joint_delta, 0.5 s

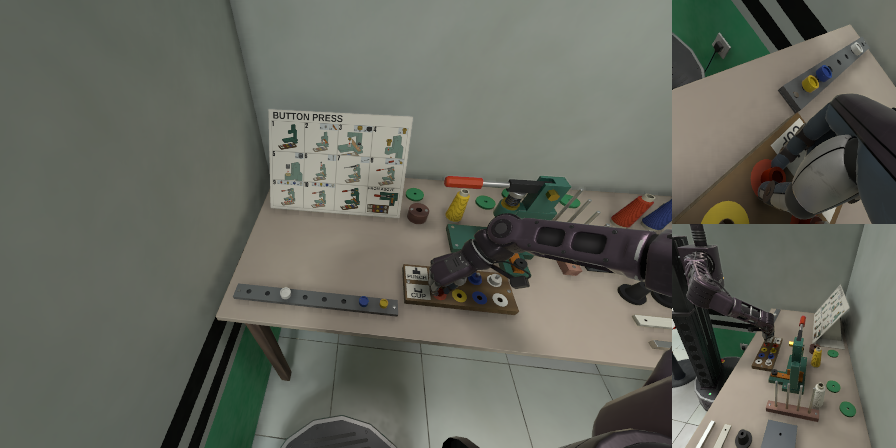R joints 85 71 -119 94 127 -48 -92, 390 -293 34, 2 -6 -100, -1 100 -6, 5, tips 13 26 105, 13 50 105, 6 37 56, -9 35 50, -18 34 45. Torso joints 681. Base. Camera 128 -14 600, 66 -9 -75, -14 -99 0

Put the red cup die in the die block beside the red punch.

R504503501502498495503505t500496500i500505500m500500500r500500500l500500500 B500500500
